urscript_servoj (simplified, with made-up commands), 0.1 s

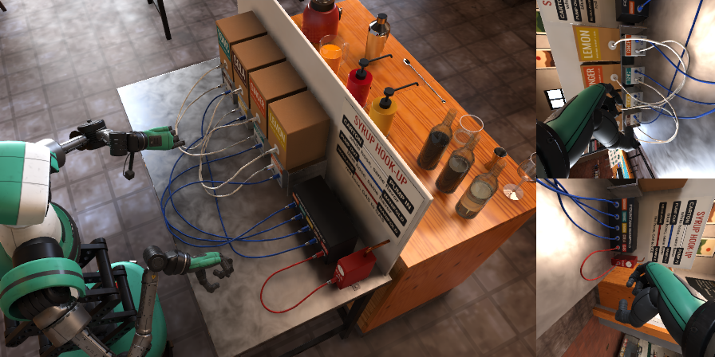R joints 36 50 -8 135 23 -99 -13, 496 -337 1015, 29 -67 -68, 92 40 -1, 15, tips 17 26 107, 17 68 108, 7 44 74, -10 40 66, -21 39 59. L joints 63 38 -40 131 17 -115 0, 500 208 1036, 30 66 -69, -91 42 0, 29, tips 16 -16 107, 16 -78 107, 6 -43 74, -10 -40 66, -21 -39 60. Torso joints 200. Base. Camera 434 -785 2192, 22 51 -83, 91 -41 0
right: servoj([0.6244, 0.8769, -0.1443, 2.3562, 0.3939, -1.7337, -0.2254])
right: rq_move(215)
right: set_thumb([0.017, 0.026, 0.107])
right: set_index([0.017, 0.068, 0.108])
right: set_middle([0.007, 0.044, 0.074])
right: set_ring([-0.010, 0.040, 0.066])
right: set_little([-0.021, 0.039, 0.059])
left: servoj([1.1065, 0.6587, -0.6894, 2.2900, 0.2974, -2.0010, 0.0054])
left: rq_move(177)
left: set_thumb([0.016, -0.016, 0.107])
left: set_index([0.016, -0.078, 0.107])
left: set_middle([0.006, -0.043, 0.074])
left: set_ring([-0.010, -0.040, 0.066])
left: set_little([-0.021, -0.039, 0.060])
set_torso([0.200])
set_base([0.000, 0.000, 0.0000])

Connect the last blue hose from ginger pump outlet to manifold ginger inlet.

right: servoj([0.6233, 0.8772, -0.1427, 2.3579, 0.3944, -1.7344, -0.2252])
right: set_index([0.018, 0.069, 0.108])
right: set_middle([0.007, 0.044, 0.075])
right: set_little([-0.022, 0.039, 0.059])
left: servoj([1.1068, 0.6587, -0.6890, 2.2915, 0.2975, -2.0024, 0.0056])
left: rq_move(176)
left: set_thumb([0.015, -0.016, 0.108])
left: set_little([-0.022, -0.039, 0.060])
